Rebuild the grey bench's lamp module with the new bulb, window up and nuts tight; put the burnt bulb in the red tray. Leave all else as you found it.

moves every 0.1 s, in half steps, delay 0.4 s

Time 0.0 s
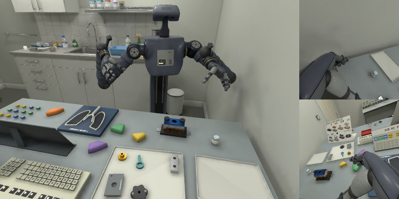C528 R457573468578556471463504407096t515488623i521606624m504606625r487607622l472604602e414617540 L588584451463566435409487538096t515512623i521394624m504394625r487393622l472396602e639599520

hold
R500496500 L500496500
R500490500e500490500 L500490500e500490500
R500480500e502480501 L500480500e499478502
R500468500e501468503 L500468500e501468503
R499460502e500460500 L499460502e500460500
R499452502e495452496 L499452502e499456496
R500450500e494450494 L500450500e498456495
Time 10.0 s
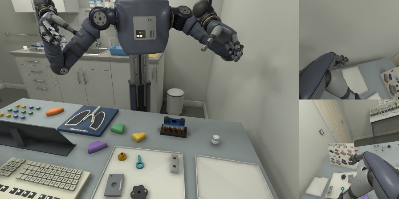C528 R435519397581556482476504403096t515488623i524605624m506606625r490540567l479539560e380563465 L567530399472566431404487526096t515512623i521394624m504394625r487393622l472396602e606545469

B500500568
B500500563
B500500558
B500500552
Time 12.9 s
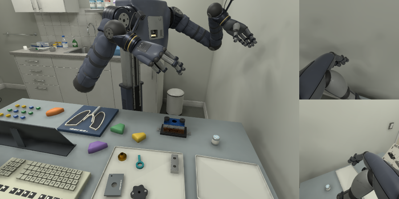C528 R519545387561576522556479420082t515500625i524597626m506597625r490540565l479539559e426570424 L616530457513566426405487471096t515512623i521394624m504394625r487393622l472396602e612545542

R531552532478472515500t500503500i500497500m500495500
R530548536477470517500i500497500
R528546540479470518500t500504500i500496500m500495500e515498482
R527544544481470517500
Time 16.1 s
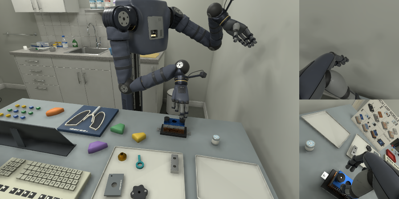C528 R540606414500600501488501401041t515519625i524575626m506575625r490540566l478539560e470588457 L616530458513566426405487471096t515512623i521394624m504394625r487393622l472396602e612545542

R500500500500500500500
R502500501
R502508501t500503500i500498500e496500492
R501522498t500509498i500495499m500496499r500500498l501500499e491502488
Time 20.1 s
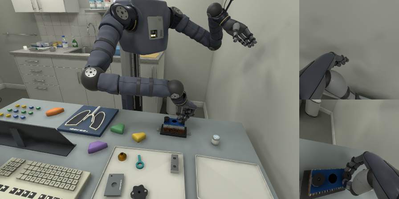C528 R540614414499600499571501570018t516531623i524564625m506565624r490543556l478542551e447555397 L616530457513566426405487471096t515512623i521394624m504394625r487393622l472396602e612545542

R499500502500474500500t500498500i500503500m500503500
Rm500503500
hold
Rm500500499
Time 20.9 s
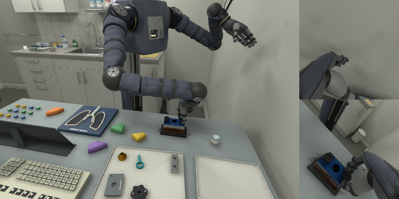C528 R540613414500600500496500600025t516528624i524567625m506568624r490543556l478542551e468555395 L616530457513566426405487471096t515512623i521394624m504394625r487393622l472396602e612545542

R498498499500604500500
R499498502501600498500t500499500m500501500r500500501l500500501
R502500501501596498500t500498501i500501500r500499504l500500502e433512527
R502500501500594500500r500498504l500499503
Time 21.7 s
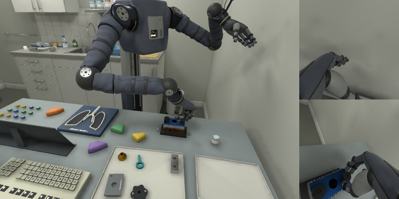C528 R540613414499600500589501545026t515527623i524568625m506568624r490542557l478542552e442556399 L616530457513566426405487471096t515512623i521394624m504394625r487393622l472396602e612545542

R502500501498606499500r500500502l500500502
R500500500497606501500
R500500500497608501500r500500501
R500500500497608501500l501500501
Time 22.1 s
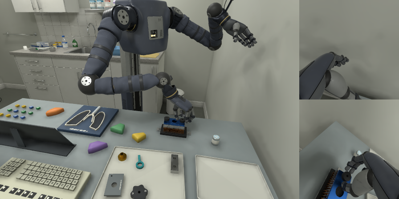C528 R540613414500600501594501466029t515525624i524568625m506569625r490540564l478540557e437567411 L616530457513566426405487471096t515512623i521394624m504394625r487393622l472396602e612545542

R500500500499606502500t500503500i500498500m500496500l501499501
R500500500499606504500t500504500i500491500m500495500e607518576
R499502502499600504500t500504500m501495499
R501502503499566502500t500499500i500496500m501495500
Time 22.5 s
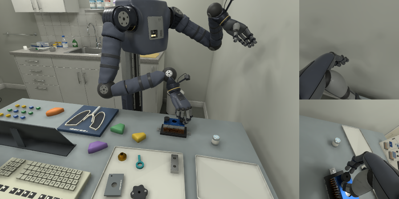C528 R540613414501600501542500409029t515525624i524569625m506569625r490540566l478540558e448583434 L616530457513566426405487471096t515512623i521394624m504394625r487393622l472396602e612545542

R501500503499526502500t500502500m500499500
Rt501507499i499498499m500497499r500500499l500500499
Rt501513497i499495498m499494497r500500497l500500497
R497500501500494500500t501509498i499496499m500495498l501500497
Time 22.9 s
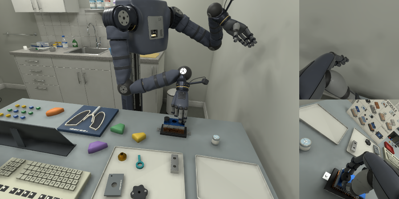C528 R540613414501600500470500405021t515527624i524563625m506564625r490540566l479539559e469588451 L616530458513566426405487471096t515512623i521394624m504394625r487393622l472396602e611545542

R498500499500458500500t501509497i499495499r500500497l501501497
R498500499500416500500t501510497i499494499m500495498r500500497l501501498e416498444
R498500499500394500500t500508498i499496499m500496499l501501498
R498500499500390500500m500496498r500500497l500500498
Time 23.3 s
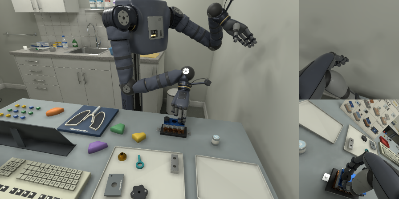C528 R540613414500600500465500406019t515529624i524563625m506563625r490540564l479539557e473587453 L616530457513566426405487471096t515512623i521394624m504394625r487393622l472396602e611545542

R500500500500388500500t499510497i499495498m500495498l500500498e401456403
R500500500502388501500t498511497i499494498r500501497l500500498
R500500500502388501500t498512497l500501498
R500500500503390499500r500501498
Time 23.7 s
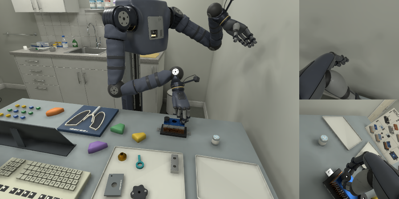C528 R540613414500600500526500404019t516529624i524563625m506563625r490540561l479540555e458587443 L616530458513566426405487472096t515512623i521394624m504394625r487393622l472396602e612545542

R497500501503392499500r500501498
R498500499503396499500
R500500500503402499500m500493498r500501499l500501499e515422416
R499500497503406499500
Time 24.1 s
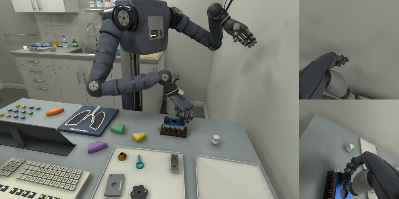C528 R540614414499600499589501455019t515529624i524563625m506563625r490541558l479540552e440575422 L616530457513566426405487471096t515512623i521394624m504394625r487393622l472396602e612545542

R499500497503406499500
R499500497502404501500r499501499
R501500498502400501500
R500500500502394501500
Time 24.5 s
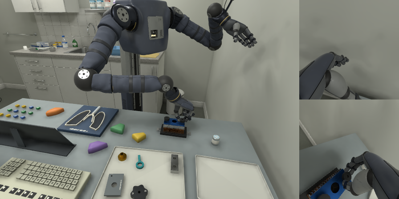C528 R540613414499600499596501529019t515530624i524563625m506564625r490542556l478541551e439558401 L616530457513566426405487471096t515512623i521394624m504394625r487393622l472396602e612545542

R500500500500394500500t500507498i499495499m500495498
R500500500500412500500t500502500i500499500m500499500
R500500500502438501500t500499500i500501500m500501500
R500500500499468502500t500498500i500503500m500503500
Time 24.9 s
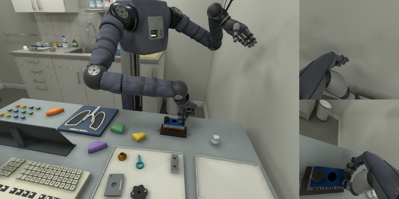C528 R540613414500600500561500579019t515530624i524563625m506564625r490543556l478542551e451553395 L616530458513566426405487471096t515512623i521394624m504394625r487393622l472396602e612545542

Rt500497500i500504500m500504500
Ri500504500m500504500
Rm500503500r500499501l500500501
R502500501500510500500t500499500r500499504l500498504
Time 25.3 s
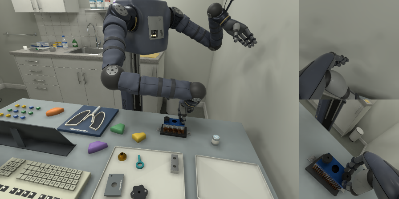C528 R540613414500600500498500600021t515528624i524564625m506565626r490543556l478542551e467553394 L616530457513566426405487471096t515512623i521394624m504394625r487393622l472396602e612545542

R502498501500548500500t500499500i500501500r500499503l501497504
R498498499500586500500r500499506l500499504
R496498499501602498500l501500502
R496498499501604498500r500500504l500500502
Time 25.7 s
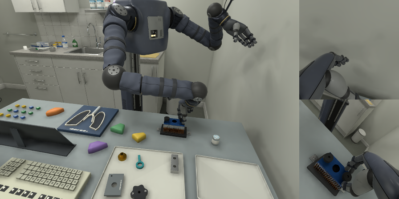C528 R540613414500600500497500600028t515526624i524568625m506569625r490542556l478542551e468553394 L616530457513566426405487471096t515512623i521394624m504394625r487393622l472396602e612545542

R500498500501602498500r500500502
R501498503501598498500r500500502l500500502
R501500503500594500500r500500502e445516529
R502498501498592499500l501500502
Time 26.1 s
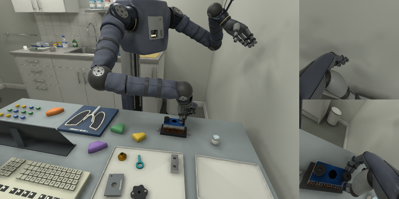C528 R540613414499600500555501583029t515525624i524569625m506569625r490541562l478540556e455554394 L616530457513566426405487472096t515512623i521394624m504394625r487393622l472396602e612545542

R501498503499596497500
R501498503499602497500r500499501
R502500501498604499500l500500501
R503500499498606499500
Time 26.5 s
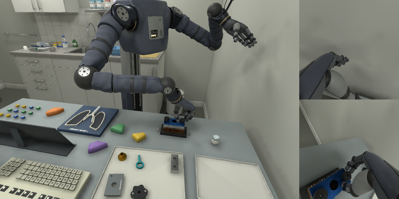C528 R540613414499600500594501534029t515525624i524569625m506569625r490541565l478540558e440555399 L616530457513566426405487471096t515512623i521394624m504394625r487393622l472396602e612545542

R501500498497606501500
R500500500499606502500
R500500500499606502500
R499500502499608502500t500501500m500499500
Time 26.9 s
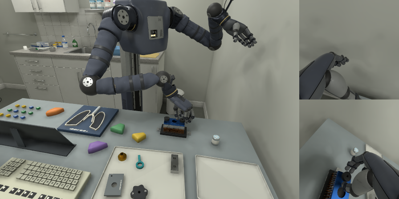C528 R540613414500600501588500453029t515525624i524569625m506569625r490540566l478539559e438568413 L616530457513566426405487471096t515512623i521394624m504394625r487393622l472396602e612545542

R499500502499606502500t500505500i500495500m500495500e603528579
R502500501499606502500
R501502503499578504500t500504500i500495500m500495500
R501500503499536504500t501499500i500495500m500495500
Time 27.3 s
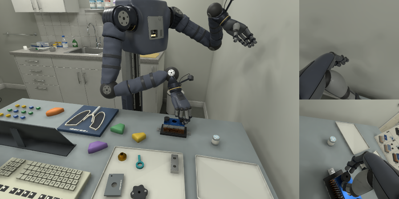C528 R540613413501600501529501404029t515525624i524569625m506569625r490540566l478539559e451583435 L616530457513566426405487471096t515512623i521394624m504394625r487393622l472396602e612545542

Rt501503499i500499499m500499499
Rt502509498i499497499m500497498r500501498l501500498
Rt502515497i499497499m500496498r500500497
R500500500500472500500t502514497i499496499l501500497
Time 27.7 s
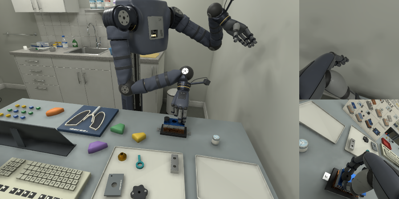C528 R540613414500600500466500406021t514528625i524564625m506564626r490540566l478539559e471587450 L616530458513566426405487471096t515512623i521394624m504394625r487393622l472396602e612545542

R501500498500426500500t502514496i499495498r500500497e426496450
R499500497500398500500i499494498m500495498r500500497l501500498
R499500497501390498500r500500497l501500498e394472415
R501500498501388498500r500500497l500500498
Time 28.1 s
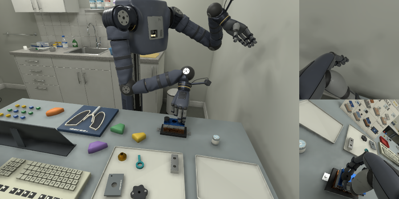C528 R540613414500600500465500406020t514529624i524564625m506563625r490540565l479539558e472587450 L616530457513566426405487471096t515512623i521394624m504394625r487393622l472396602e612545542

R503500499500386500500t500513496l500500498
R502500501500386500500r500501497l500500498
R502500501503388499500
R499500502503392499500m500497499r500501498l500501498
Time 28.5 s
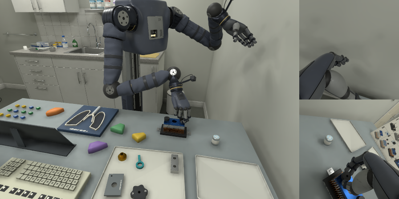C528 R540613414500600500539500408018t515529624i523564625m506562624r490540561l479539555e454585437 L616530457513566426405487472096t515512623i521394624m504394625r487393622l472396602e611545542

R499500502503398499500
R499500502503402499500e511418415
R500500500503408499500m500495498r500501499l500501499
R500500500503410499500
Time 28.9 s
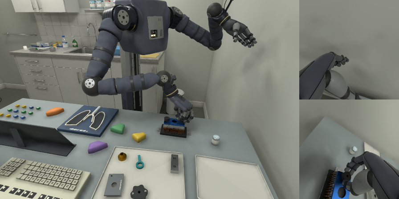C528 R540614414499600499595501467018t515530624i523564625m506562625r490541558l479540553e438570416 L616530457513566426405487471096t515512623i521394624m504394625r487393622l472396602e611545542

R500500500502408501500
R499500502502402501500t500512497r499501499l500501500
R499500502502396501500
R499500502502392501500t500511497m500496499
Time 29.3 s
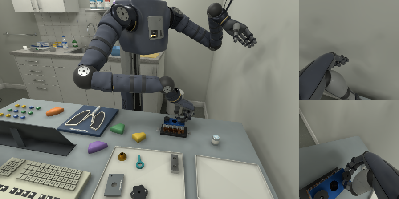C528 R540614414500600499593501537018t514530624i523564625m506563625r490541557l478541551e440554398 L616530457513566426405487471096t515512623i521394624m504394625r487393622l472396602e612545542

R499500502500404500500t501506498i500497499m500498499
R499498502500424500500t501500500i500501500m500501500r501499500l500499500
R497498501500454500500t501499500i500502500m500502500
R498500499500482500500t500498500i500503500m500503500
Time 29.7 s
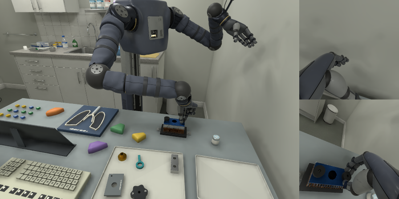C528 R540613414500600500543500590019t514530624i523564625m506563625r490542556l478542551e453552393 L616530457513566426405487471096t515512623i521394624m504394625r487393622l472396602e612545542

R500500500500496500500t500498500i500504500m500503500
Ri500502500
hold
R500500500500528500500t500499500m500501500r500500502l501500501
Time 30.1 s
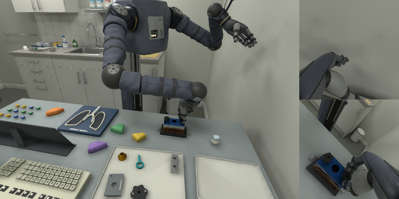C528 R540613414500600500497500600022t514528624i523565625m506565625r490541556l478541551e468552393 L616530457513566426405487471096t515512623i521394624m504394625r487393622l472396602e612545542

R500498500500570500500i500501500m500502500r500499503l501499503
R498498499500596500500t501498500r499499507
R496498499498604499500l501498505
R498498499498606499500l500499504
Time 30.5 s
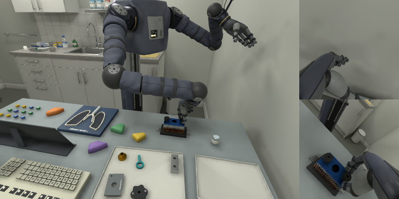C528 R540613414500600500499500600026t514526624i524568625m506567625r491541556l478541551e468552393 L616530457513566426405487471096t515512623i521394624m504394625r487393622l472396602e612545542

R501498503501606498500r500500502l500500503e422508523
R501500503501602498500r500500502l500500503e433528540
R501500503501596498500r500500502
R502498501499596497500r500500502
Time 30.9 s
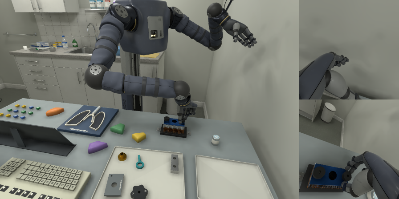C528 R540613414499600499556501583029t515525624i524569625m506569625r490540562l479540555e453553394 L616530457513566426405487472096t515512623i521394624m504394625r487393622l472396602e612545542

R502498501499600497500e483566572
R500498500498604499500
R500500500498606499500
R502498501498608499500
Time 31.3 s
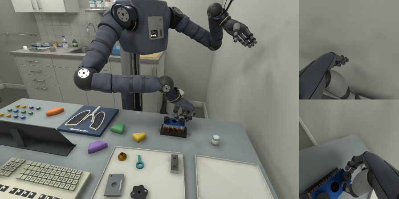C528 R540613414499600501599501514030t515524624i524569625m506569625r490540565l478539559e439557400 L616530457513566426405487471096t515512623i521394624m504394625r487393622l472396602e612545542

R502500501497608501500
R500500500497606501500e585560596
R500500500499606502500
R500500500499606502500t500504500i500495500m500496500
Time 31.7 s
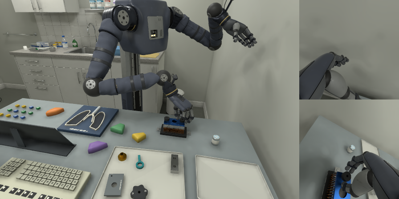C528 R540613414500600501581500442030t515524624i524569625m506569625r490540566l478539559e439572418 L616530457513567426405487471096t515512623i521394624m504394625r487393622l472396602e612545542

R502500501499606502500i500491500e607516574
R501500503499590502500t500504500i500496500
R501500503499550502500t500499500i500496500m500496500
R500500500i500501500
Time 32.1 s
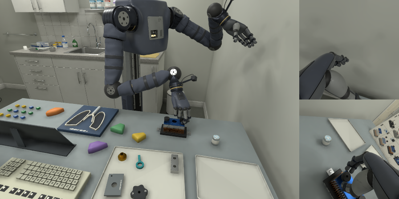C528 R540613414501600501516501401030t515524624i524569625m506569625r490540566l478539559e455585439 L616530457513566426405487471096t515512623i521394624m504394625r487393622l472396602e612545542

R498500499499502502500t500501500i500499500m499500500
Rt501508499i499497499m500498499r500500498l500500499
R499500502500482500500t501509498r500500497l501500497
R500500500500440500500t500506498m500499499
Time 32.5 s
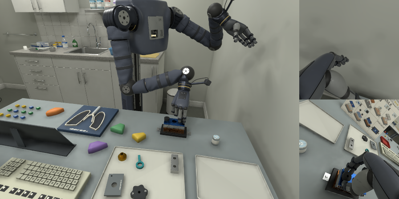C528 R540613414501600501465501406022t515527624i524563625m506565625r490540566l478539559e472587451 L616530458513566426405487471096t515512623i521394624m504394625r487393622l472396602e612545542

R499500497500404500500t500507498i500495499m500497499r500500497e405490434
R499500497500392500500t500508499i500494499m500496499r500500497l501501498
R498498499501390498500t500510498l501500498
R498498499501388498500t500512497i499494498m500496499r500500497l500500498e402448399
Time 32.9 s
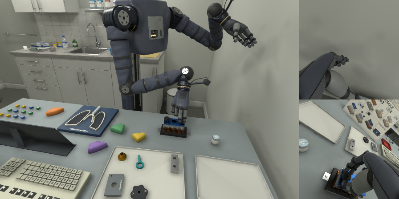C528 R540613414500600500470500405020t515528624i523563625m506564625r490540564l478539558e471588450 L616530457513566426405487471096t515512623i521394624m504394625r487393622l472396602e612545542

R500500500501388498500t499513496m500495498l500500498
R500500500501388498500i498493498r500501497l500500498
R498500499503390499500l500501498
R498500499502394501500r500501498
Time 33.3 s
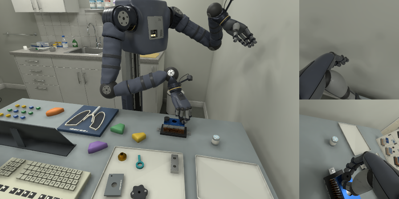C528 R540613414499600500553500415019t516529624i524562626m506563625r490540561l479540555e451584435 L616530457513566426405487472096t515512623i521394624m504394625r487393622l472396602e611545542

R498500499503398499500t501512497r500501498l500501499
R499500497503404499500e522428427
R499498497503410499500
R499500497502410501500r499501499l500501499
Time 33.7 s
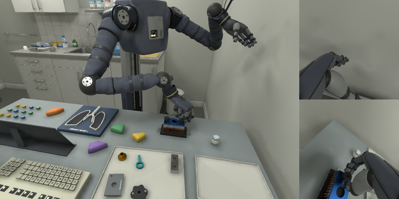C528 R540613414499600499598501481019t515530624i523563625m506564625r490541558l479540552e437568412 L616530457513566426405487471096t515512623i521394624m504394625r487393622l472396602e612545542

R501500498502404501500
R501500498502396501500
R501500498502392501500
R500500500500400500500t500507499i500496499m500497499
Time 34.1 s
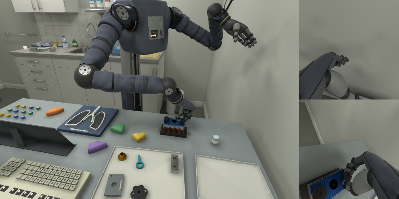C528 R540613414500600499587501549019t515530624i523563626m506564625r490541556l478541552e441553397 L616530457513566426405487471096t515512623i521394624m504394625r487393622l472396602e612545542

R500498500500420500500t500501500i500499500m500499500
R500498500502446501500t500499500i500502500m500501500
R500500500502474501500t500498500i500503500m500503500
R500500500t500497500i500504500m500504500
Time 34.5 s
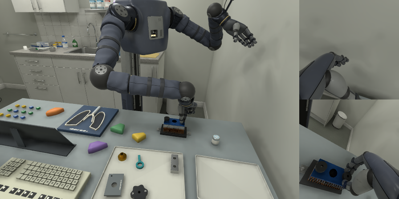C528 R540613414500600500529500596019t515529624i523563626m506564625r489542556l478542551e457552393 L616530457513566426405487471096t515512623i521394624m504394625r487393622l472396602e612545542

Rm500504500
Rm500502500
R500500500499520502500i500503500r500500503l501498504
R500498500497562501500i500502500r500499503l500499503
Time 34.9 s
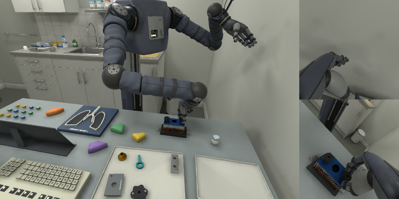C528 R540613414500600501496499600023t516527624i524565626m506566625r489542556l478542551e468552393 L616530457513566426405487471096t515512623i521394624m504394625r487393622l472396602e612545542

R498498499498594499500r500498507l501498506
R498498499501604498500r500500504
R497498501501606498500m500501500r500500503l500500503
R499500502501606498500r500500502l500500502e419504520
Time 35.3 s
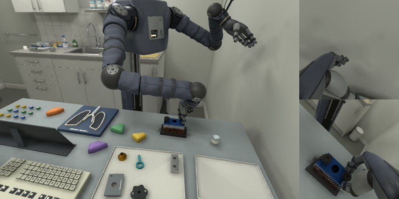C528 R540613414499600500508500600028t516525624i524569626m506569625r490542557l478541553e467552393 L616530457513566426405487471096t515512623i521394624m504394625r487393622l472396602e612545542

R501500503501602498500r500500502e432526537
R502498501501596498500r500500502
R502498501498596499500r500500502l501500501e464546553
R502498501498598499500
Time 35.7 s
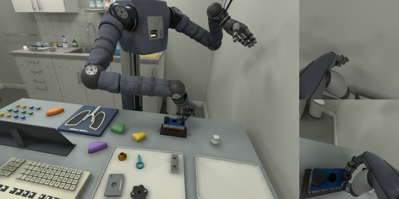C528 R540613414499600500568501573029t516525624i524569626m506569625r490541563l478539557e449553395 L616530457513566426405487472096t515512623i521394624m504394625r487393622l472396602e612545542

R502500501498604499500t499499500
R502500501498606499500
R500498500498606499500
R500498500498608499500
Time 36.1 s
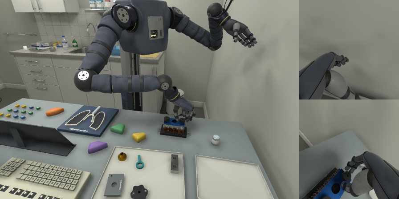C528 R540613414499600500600501500029t516525624i524569626m506570625r490541565l479539559e437559403 L616530457513566426405487471096t515512623i521394624m504394625r487393622l472396602e612545542

R500500500497608501500
R500500500499606502500
R500500500499606502500t500505500i500493499m500496500
R502502501499606502500e607518574
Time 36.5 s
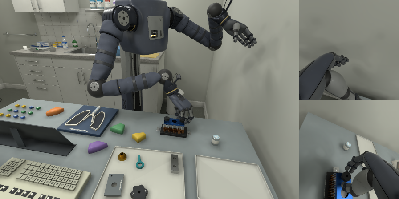C528 R540613414500600501571500430030t515524624i524569626m506570625r490541566l479539559e441576423 L616530457513566426405487471096t515512623i521394624m504394625r487393622l472396602e612545542

R501502503499596504500t500502500i500494500m500496500
R501500503499558504500t501499500i500496500m500496500
R499500502499520502500i500501500m500496500
Rt501502499i500498499m499500500
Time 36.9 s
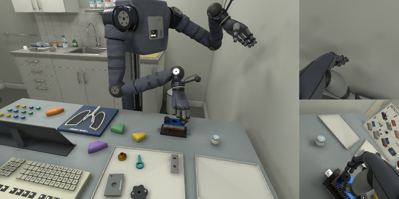C528 R540613414501600501500501400026t514526625i524566625m506568625r490541566l479539559e459587444 L616530457513566426405487471096t515512623i521394624m504394625r487393622l472396602e612545542

Rt501508498i499496499m500499499r500500499l500500499
Rt501513497i499493498m500497498r500500497l500500497
hold
R500500500500472500500i499492498m500497499r500500497
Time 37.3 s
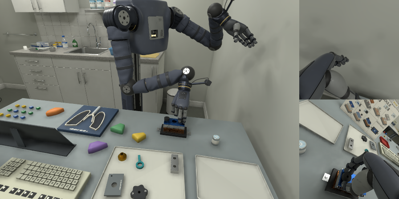C528 R540613414500600500465500406023t515526625i524563626m506564625r490541566l479539559e472588452 L616530457513566426405487471096t515512623i521394624m504394625r487393622l472396602e612545542

R499500497500428500500r500500497l501501498e428498453
R499500497500398500500t501508498i499493498l501501498
R498500499501390498500t501509498r500500497l501501498
R500500500501388498500t501511497i498493498m500497499l500500498e396460405
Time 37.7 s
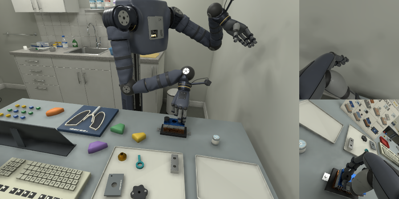C528 R540613414500600500468500405019t515529624i524563625m506563624r490541563l479539557e473588452 L616530458513566426405487471096t515512623i521394624m504394625r487393622l472396602e612545542

R500500500500388500500t500513497r500501497l500500498
R500500500500388500500i498492498m500496499l500500498
R500500500503388499500r500501498l500501498
R499500502503392499500r500501498
